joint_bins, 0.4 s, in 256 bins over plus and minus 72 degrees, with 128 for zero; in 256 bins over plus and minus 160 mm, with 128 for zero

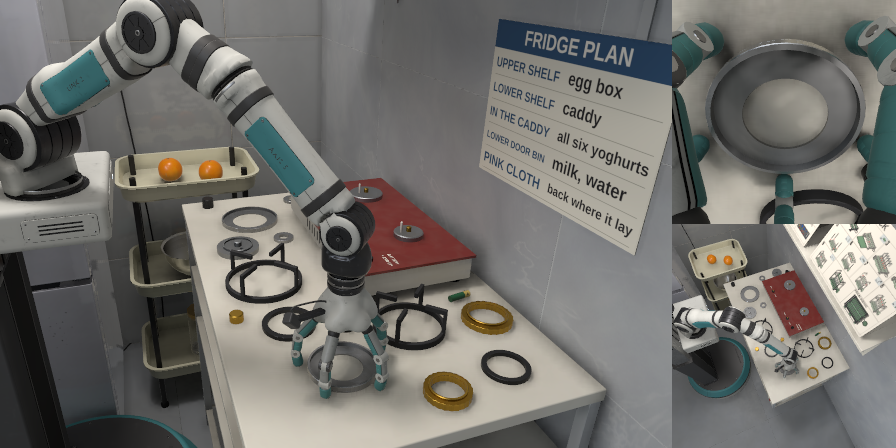R joints 41 51 86 0 43 -89, 516 -396 15, 0 0 -100, 67 74 0, 135, tips 0 -75 146, 72 -24 147, 44 61 146, -44 61 147, -73 -24 147. Torso joints 697. Base. Camera 242 -1101 626, 31 85 -42, 94 -33 2

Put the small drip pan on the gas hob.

128 128 128 128 128 128 197 128 129 128 124 130 128 126 124 128 130 125 128 131 130 128 128 128 128 128
